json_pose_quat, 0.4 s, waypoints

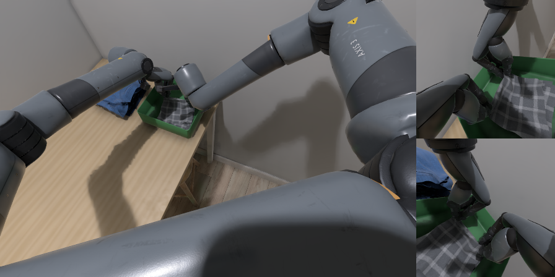R 597 -71 71, -4 4 -100, 97 -24 -5, 0, tips 16 36 124, 24 50 125, 6 54 125, -13 47 121. L 648 9 65, -6 5 -100, -45 89 7, 0, tips 14 -40 123, 23 -46 123, 6 -51 126, -13 -48 121. Base. Camera 112 -17 662, 44 -12 -89, -26 -96 0
{"right": {"position": [0.597, -0.071, 0.071], "rotation": [0.028, -0.788, -0.615, 0.002], "gripper": 0.000, "thumb": [0.016, 0.036, 0.124], "index": [0.024, 0.050, 0.125], "middle": [0.006, 0.054, 0.125], "ring": [-0.013, 0.047, 0.121]}, "left": {"position": [0.648, 0.009, 0.065], "rotation": [0.025, 0.231, -0.972, -0.032], "gripper": 0.000, "thumb": [0.014, -0.040, 0.123], "index": [0.023, -0.046, 0.123], "middle": [0.006, -0.051, 0.126], "ring": [-0.013, -0.048, 0.121]}, "base": [0.000, 0.000, 0.000]}

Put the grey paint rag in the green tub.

{"right": {"position": [0.599, -0.072, 0.048], "rotation": [-0.004, -0.789, -0.615, -0.006], "thumb": [0.020, 0.066, 0.111], "index": [0.023, 0.032, 0.117], "middle": [0.006, 0.045, 0.121], "ring": [-0.012, 0.047, 0.121]}, "left": {"position": [0.650, 0.008, 0.042], "rotation": [0.005, 0.231, -0.973, -0.002], "thumb": [0.021, -0.065, 0.111], "index": [0.023, -0.032, 0.116], "middle": [0.006, -0.041, 0.120], "ring": [-0.012, -0.048, 0.121]}}
